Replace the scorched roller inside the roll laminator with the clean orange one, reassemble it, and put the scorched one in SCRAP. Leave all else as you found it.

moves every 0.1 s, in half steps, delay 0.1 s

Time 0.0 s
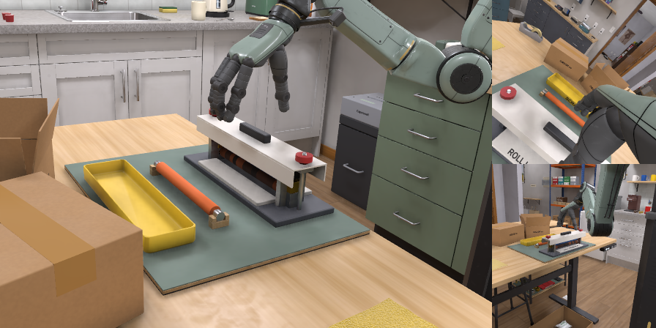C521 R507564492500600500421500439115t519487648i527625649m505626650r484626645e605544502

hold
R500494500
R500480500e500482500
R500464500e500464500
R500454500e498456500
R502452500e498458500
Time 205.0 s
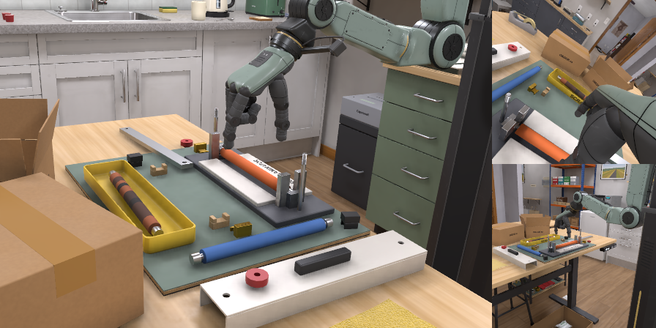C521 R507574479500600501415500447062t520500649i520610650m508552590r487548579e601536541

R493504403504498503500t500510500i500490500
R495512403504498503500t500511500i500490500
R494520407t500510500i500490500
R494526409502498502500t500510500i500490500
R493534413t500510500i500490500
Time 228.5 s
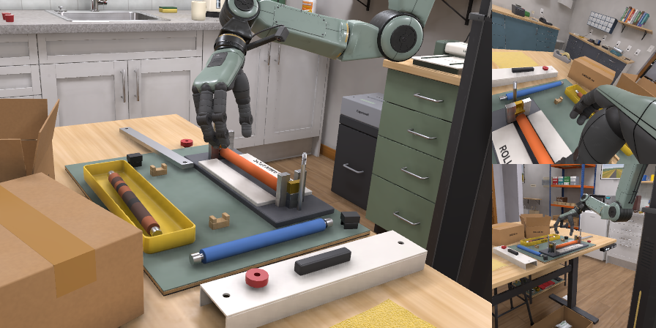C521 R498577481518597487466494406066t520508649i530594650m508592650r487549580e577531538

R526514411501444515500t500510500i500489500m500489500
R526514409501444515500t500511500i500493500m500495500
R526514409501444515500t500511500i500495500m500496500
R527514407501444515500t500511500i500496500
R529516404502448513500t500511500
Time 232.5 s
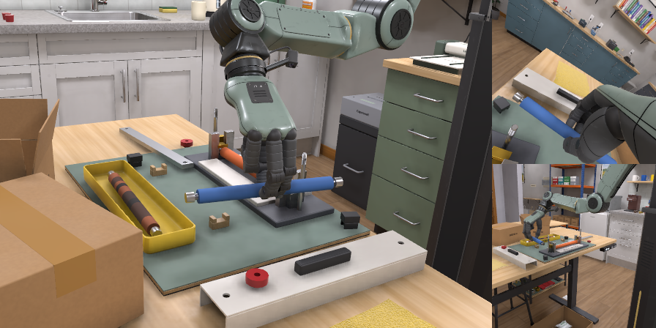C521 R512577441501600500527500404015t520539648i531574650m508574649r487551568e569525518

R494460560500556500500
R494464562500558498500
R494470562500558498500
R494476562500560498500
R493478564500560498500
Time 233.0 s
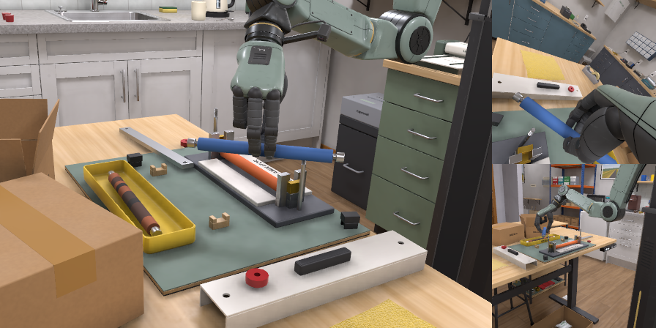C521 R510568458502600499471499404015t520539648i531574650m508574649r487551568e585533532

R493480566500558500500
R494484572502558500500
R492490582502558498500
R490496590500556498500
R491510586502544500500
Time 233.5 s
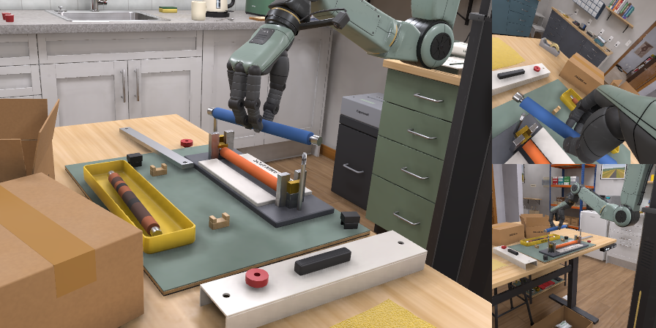C521 R508564482502600497422499438015t520539648i531574650m508574649r487551568e600535541

R493526574502528500500
R495544546502514500500
R496556518
R498550502
R500536500
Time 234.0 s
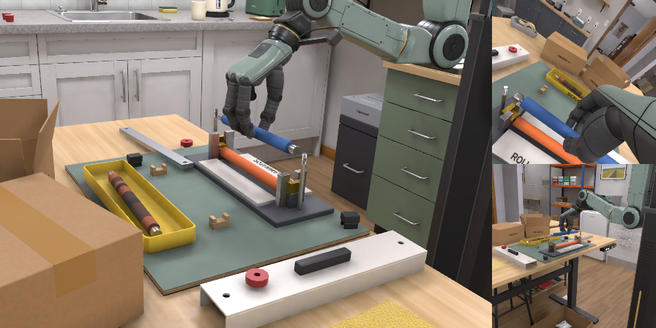C521 R507575490502600497416500445015t520539648i531574650m508574649r487551568e607536545

R502518500
hold
hold
hold
R498500500
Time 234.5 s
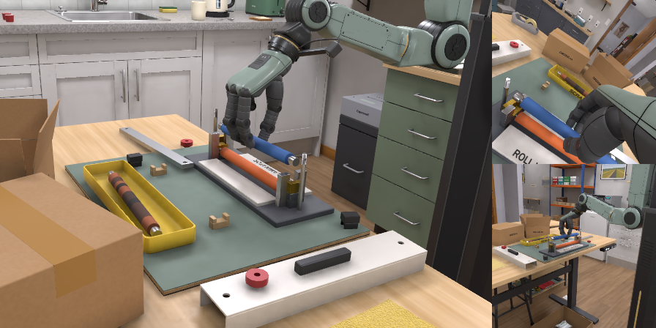C521 R507578490501600498416500445015t520539648i531574650m508574649r487551568e608536545

R498502500
R500502500
R500504500500502500500
R500506500
R500508500
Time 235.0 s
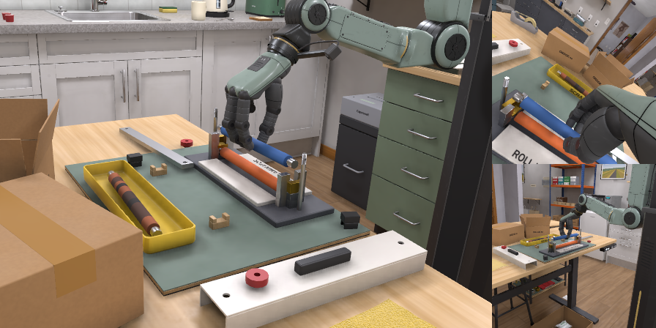C521 R507579490501600498416500446015t520539648i531574650m508574649r487551568e608536545

R500508500
R500506500
R500506500
R502508500
R502508500
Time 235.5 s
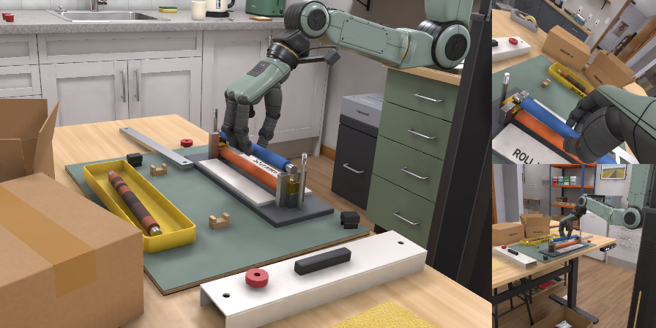C521 R507582490501600498416500446015t520539648i531574650m508574649r487551568e608536545

R500508500
R498508502
R497508504
R500508502
R500508500502500500500
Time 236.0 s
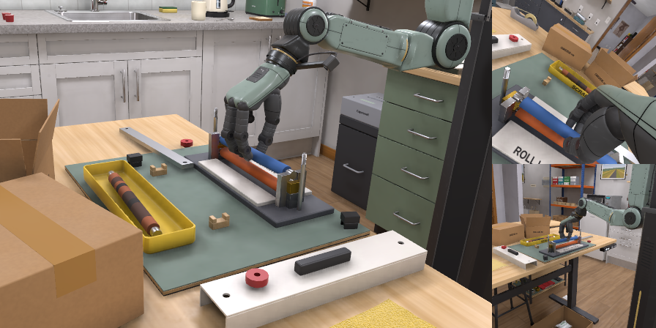C521 R507585491501600498416500446015t520539648i531574650m508574649r487551568e608536545

R500506498504500503500
R500506498504500503500
R502506498504500503500
hold
hold
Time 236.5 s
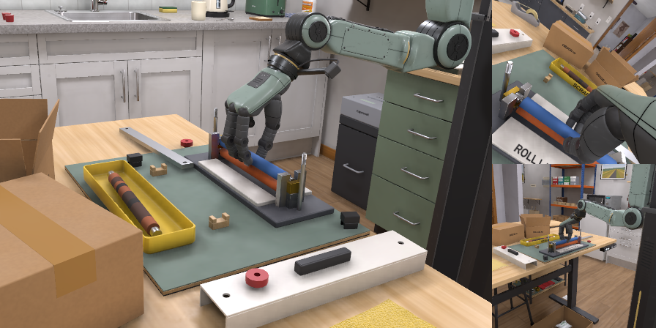C521 R507586491499600501416500446016t520539648i530574650m508574649r487551568e609536546

Rt502524491i498489496m499489495
R500502500t501509498i499496499m500496499
Rt500499500i500501500m500501500
hold
Ri500501500m500501500
Rt500500499i500501500m500501500
Rt500498500i500503500m500502500
R502498500t500494500i500506500m500506500r500499503
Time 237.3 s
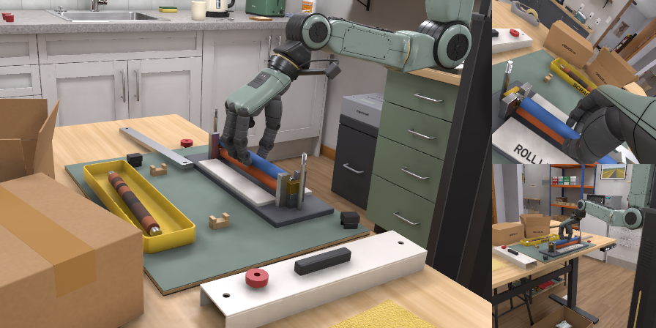C521 R507587491499600501416500446020t520537648i531576650m509576650r487551568e609536546

R500486500t500494500i500505500r500499506
R500472500t500496500i500502500m500503500r500499506
R500458500t500499500r500499507
R500450500r500499506
R498458500r500499505
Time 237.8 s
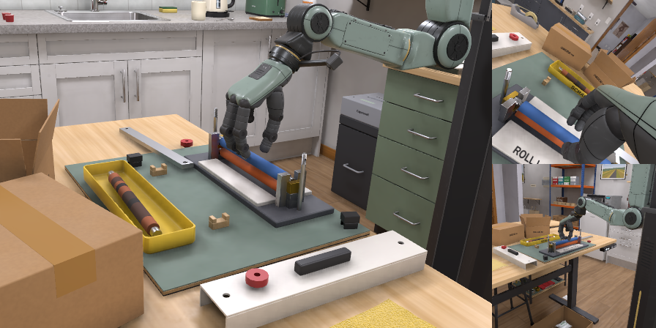C521 R507579491499600501416500446031t519531648i531581650m509581650r487549576e608536545

R500472500
R500486500
hold
hold
hold
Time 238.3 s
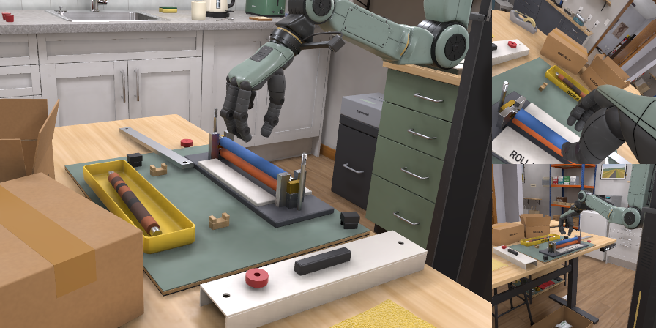C521 R507574491500600501416500446031t519531648i531581650m509581650r487549580e607536545

Rt500499501i500502501m500499500
R500498500t500490502i499513503m499491495
Rt500475502i496528502m498475473
Rt500463499i492534499m499474454
Rt500467497i493530496m501485452
Ri493517496m501496474
Rm501498490
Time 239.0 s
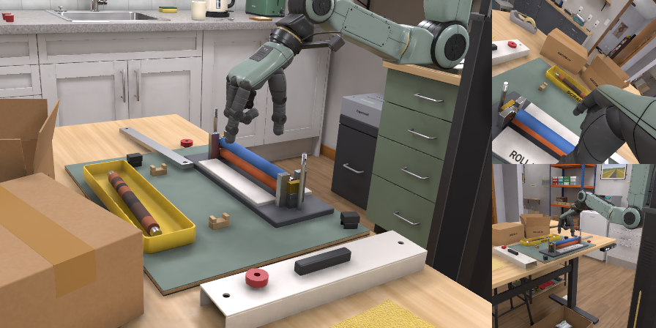C521 R507574491499600501416500446076t519492649i523622650m508553598r487549580e607536545

Rm500499494
Rt500499500
R489502502t500507501i500497501
R470504506t500511501i500494501
R446508514t501513501i500491501
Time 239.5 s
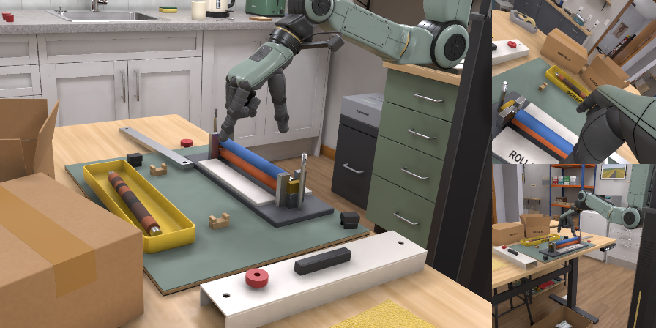C521 R505574491499600501416500446078t519490648i520623649m508552590r487549580e605536544

R422510521t500508500i499490500
R407512524500500502500t500506500i499490500
R401512527i500490500
R403514527497500504500t500502498i500490500
R403514527t500505500i500489500
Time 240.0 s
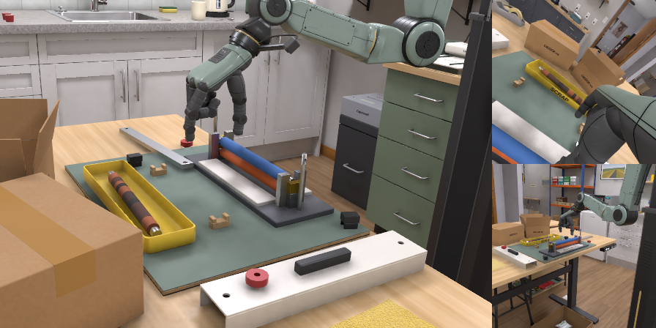C521 R482578497499600500416499446057t519503649i519606650m508552590r487549580e585533539

R403516527t500508500i500489500
R403516526499502504500t500510500i500489500
R405518526t500511500i500489500
R409522525499500504500t500511500i500495500
R425522520t500511500i500495500
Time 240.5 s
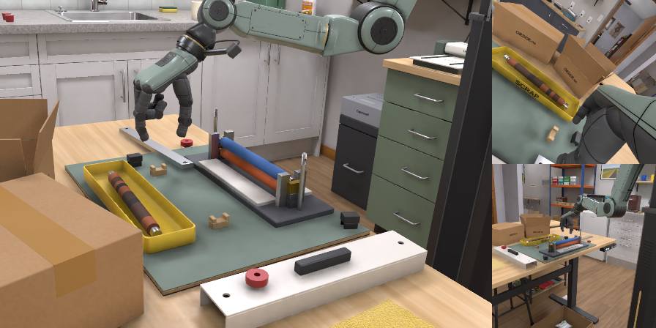C521 R455582505498600498416497446036t519516649i519589650m508552590r487549580e562526539

R450520515t500510500i500496500
R474514507t500504499i501492499m500501499r500500499
R492506500t500499500i500499500m500501500r500499500
Rt500501500i500499500
Rt500504500i500496500
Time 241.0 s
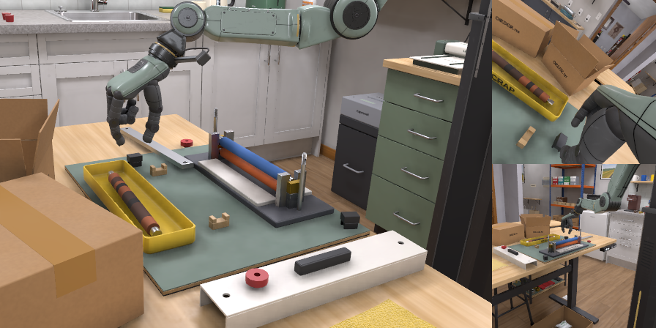C521 R445586507497600498416496446025t519524648i520584650m508553589r487548579e555522539

Rt501517497i502483497m500500497r500501497
R500510500t500501500i500501500m500500501r500501500
R500522500i499506501m500500501r500500501
R500530500498498500500
R500528500
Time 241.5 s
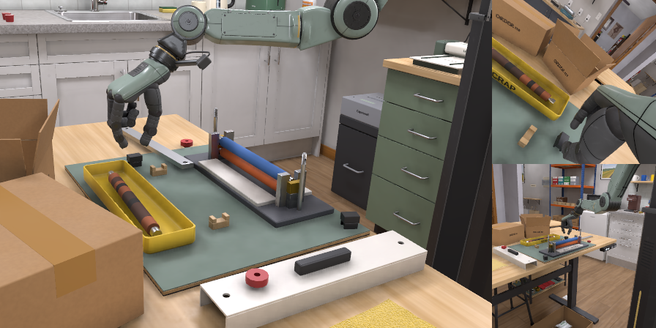C521 R445590507497600498416496445021t519528648i520584650m508553589r487548580e554521539

R500526500t500503500i500496500
R500522500t500506500i500494500
R502516500
Rt500504500i501494500
Rt500504500i501494500
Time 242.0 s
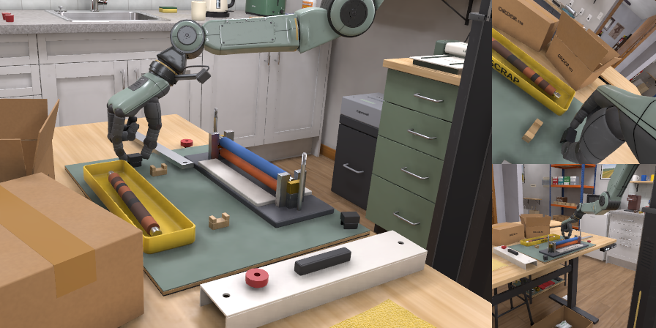C521 R445596507497600497416496445013t519533649i520578650m508553589r487548580e553521539

Rt501500500i500498500
Rt501509498i501491497m500500498r500500498
Rt502519494i503482493m500500496r500500496
Rt502526492i504476491
Rt502525492i504478492m500500496r500500496
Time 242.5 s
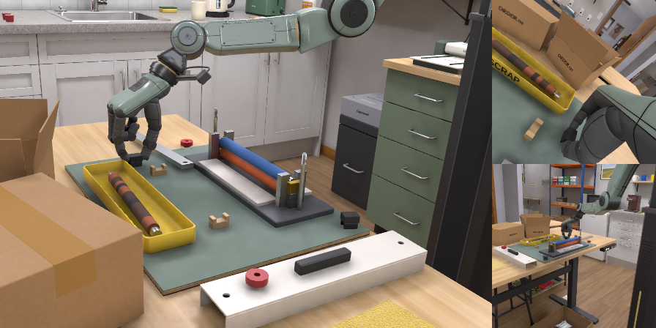C521 R446596507497600497416496445011t520534648i521575650m508553587r487548577e553521539

Ri504477492m500500496r500500497
R500492500t503525492m500500496r500500497
R502476500m500500496r500501497
R514460503
R533448509496500501500m500500496r500501497
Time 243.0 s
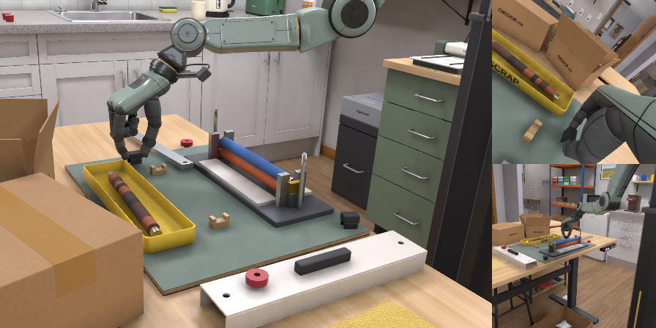C521 R446592507497600497416496445010t519535648i522575650m508553581r487549572e556522539

R548440514492500500500
R560436518488500498500m500500497r500501497
R567436520484500497500
R573436523482500496500
R577438524482498496500m500501499r500502499
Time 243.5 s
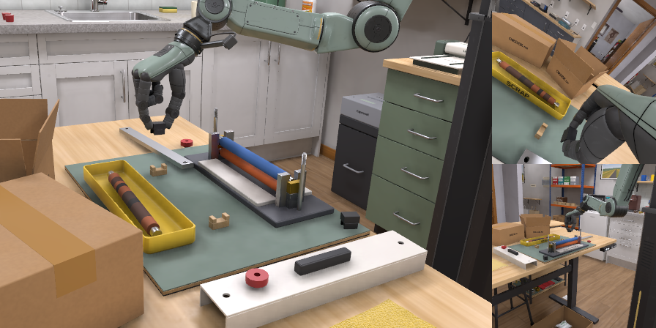C521 R463573512496599486416489447010t519535648i522576650m508553577r487550568e574530543

R581442524482498496500
R583450523482500496500
R583462523484500497500
R573486521489500496500
R552516515491498496500
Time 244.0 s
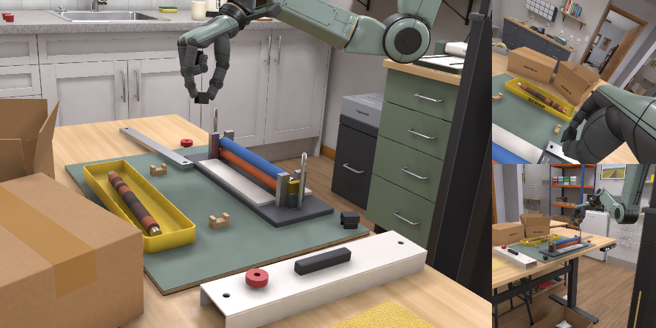C521 R484561517497596473416483448011t519535648i522575650m508554576r487552567e592535546

R529542506
R512562502
R502564500t504524492
R500548500
R500528500
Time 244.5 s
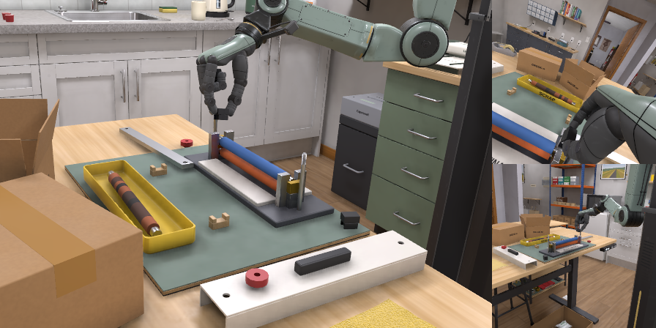C521 R489574518499595469416482448011t520535648i522576650m508554576r487552567e598535546

hold
R500502500
R500500500
hold
R500500500498502500500
R500504502
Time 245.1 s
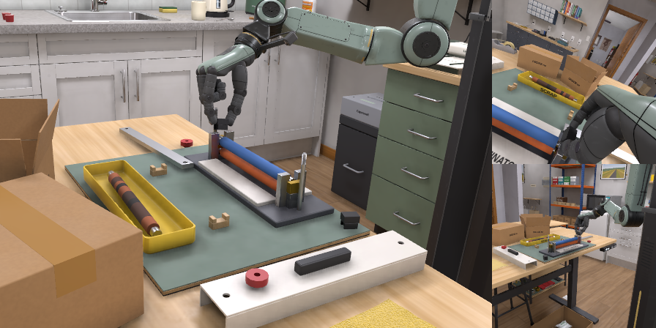C521 R489577518499595469416482449011t520535648i522576650m508554576r487552567e598535546

R500506502498500498500
R500504502
R500502500
R504502501500500498500
R504502501503500496500
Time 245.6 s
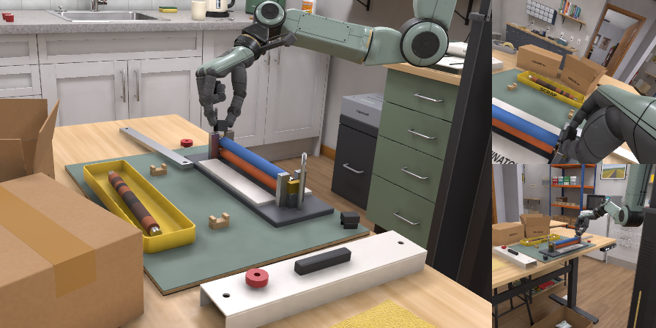C521 R489578519500595468416483449011t520535648i522576650m508554576r487552567e598535546

R498500500506500491500
R495500497509500487500
R495502497509500487500
R495500495506500489500
R499500494504500493500
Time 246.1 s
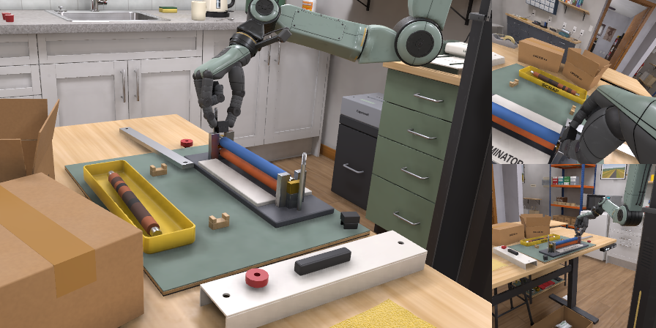C521 R489578519509596474415494448011t520535648i522576650m508554576r487552567e592535546

R501500494504500499500
R501500494507500504500
R503500495511500506500
R503502495513500509500t504524492
R503502495513500509500
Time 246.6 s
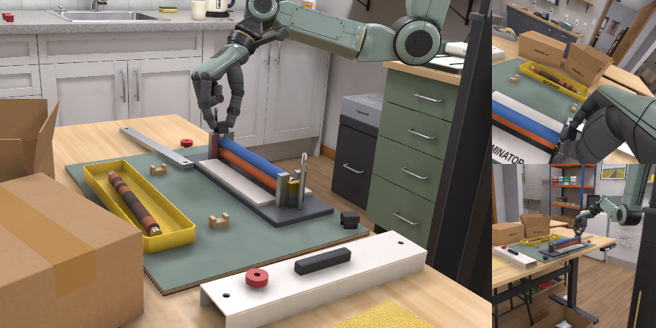C521 R490578518508598481415497448011t520535648i521576650m508554576r487552567e594535545

R503502495513500509500
R503502495513500509500
R503506495513500509500
R503508496511500508500
R500508498507500505500
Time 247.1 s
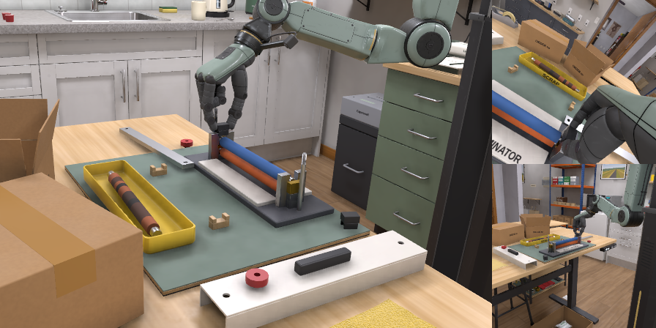C521 R490580517499600493415496448011t520535648i521576650m508554576r487552567e599535544

R500506498504500503500
hold
hold
R498500500
hold
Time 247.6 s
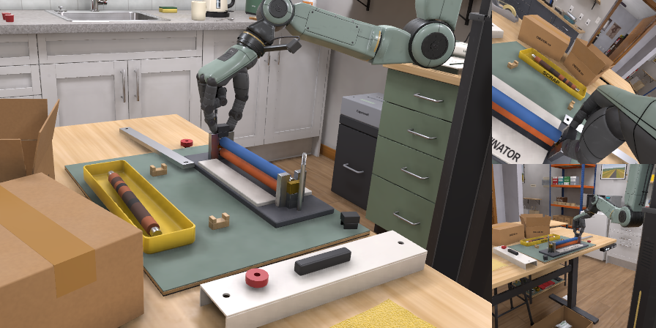C521 R490580517498600496415496448011t521535648i522576650m508554576r487552567e599536544

hold
hold
R500504500t504522494i503479493
R500506500t502510498i501490498
Rt500499500i499500500
Ri500500499
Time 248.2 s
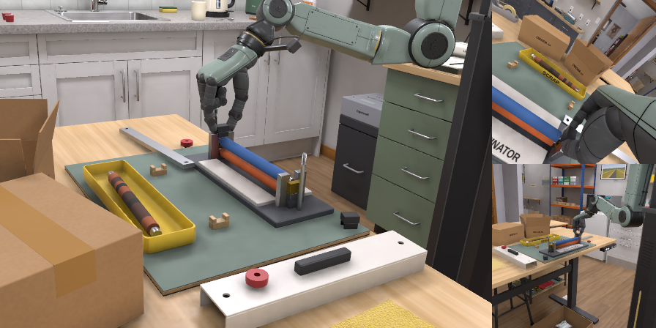C521 R490580517497600496415496448012t521535648i521577650m508554576r487552567e599535544

Rt500499500i500500499
Rt500499500i501500500
Rt500498500i500501500
R502504498t500493500i500506500m500499502r500499502
R502490498t499492501i498508500m500499507r500498506
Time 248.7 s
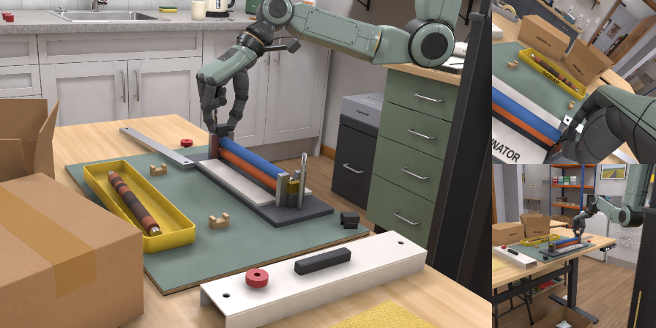C521 R490580517498600496415496448015t521532648i521580650m508554576r487552568e600536544

R505474497t499491501i499505500m500498509r500499506
R516466483500502500500t499498501m500499509r500499507
R531466465t500501500m500500503r500499506
R547466448500504500500m500500503r500498505
R558464434500508500500m500500503
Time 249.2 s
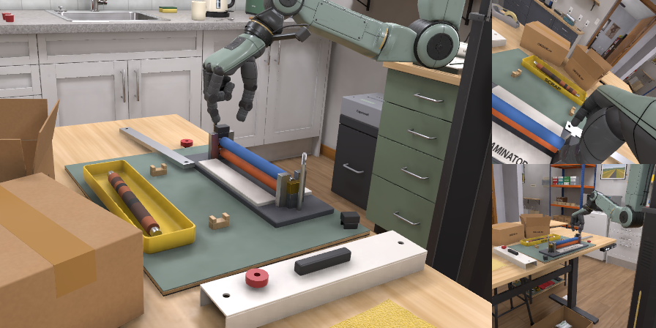C521 R496571509497600496414496449023t520527649i520585650m508552586r487549578e604536544

R566466425500510500500i499500500
R566470424500510500500m500501502r500500501
R564476427500512500500
R561480431500512500500
R560484433500512498500
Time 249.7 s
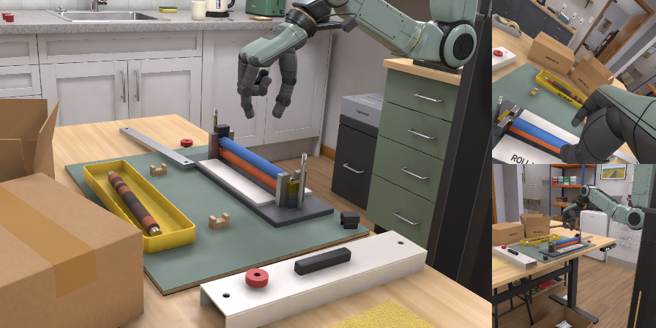C521 R516563487496600498408495460023t520527649i520585650m508552589r487548580e612535548

R558488432498512498500
R558492432498512500500
R558498434500512500500
R558502434500510498500
R561512431500510498500
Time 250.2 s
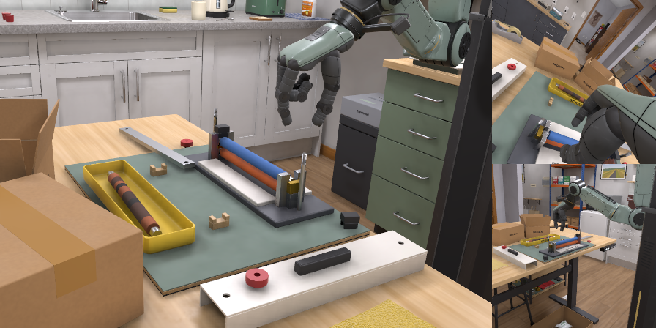C521 R531562470496600498405495471023t520527649i520585650m508552589r487548580e610536549

R564522427500512498500
R561538429498512500500
R556558436498510500500
R542574451500508498500
R529582467500508498500
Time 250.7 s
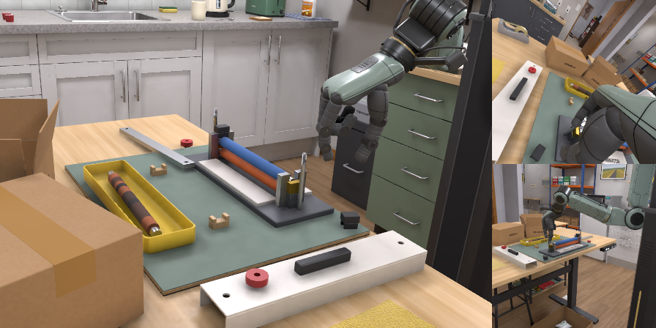C521 R546575453495600500402495481023t520527649i520585650m508552589r487548580e606536543

R516572481
R507552493498502500500
R502528500
hold
hold
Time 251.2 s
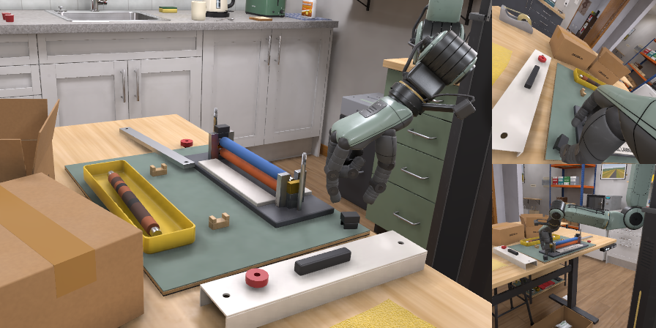C521 R549587450495600499401495484023t520527649i520585650m508552589r487548580e605536542

hold
R500514502
R500528502500498498500
R500530502
R500524502t499501500i500498500
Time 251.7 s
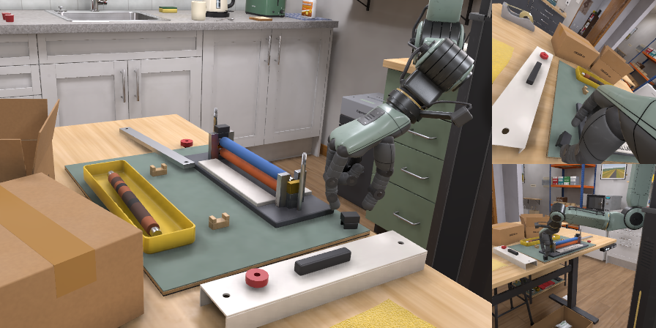C521 R549592450496600499402496483023t520527649i520585650m508552589r487548580e606536542

R500522502t500505500i501495500
R500520500
R500512500t500504500i501495500
Rt499504500i500495500
Rt499504500i500495500
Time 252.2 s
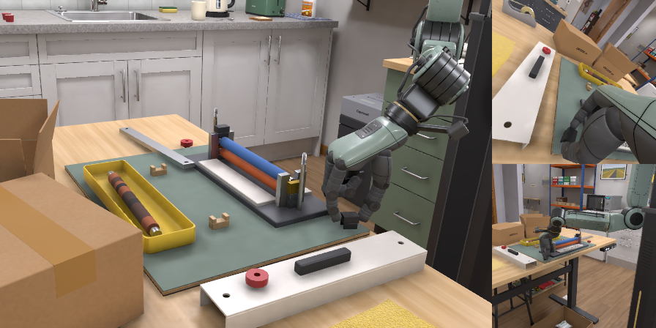C521 R549596450496600499402496483014t520532649i521579650m508553589r487548580e606536543

Rt500504500i500495500
Rt501504499i501495499
Rt502514496i502486496m500500497r500500497
Rt503523493i504478492m500499496r500500496
Rt503525492i504477491m500500496
